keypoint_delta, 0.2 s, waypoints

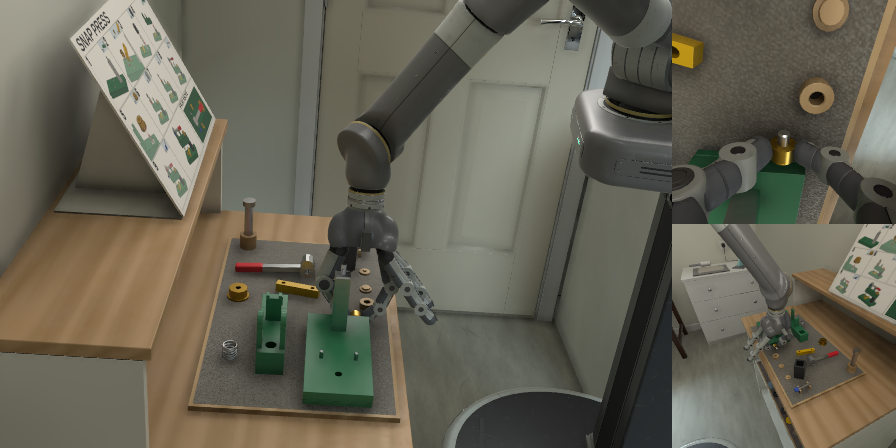R 90 752 1149, 0 98 -21, 100 1 3, 16, tips 0 -22 176, 30 120 161, 0 17 177, -30 116 164. Camera 1546, 3 46 89, 100 -7 0

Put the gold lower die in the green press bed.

R500500500516500500484500500t500509496i500492506m500486495r500494504
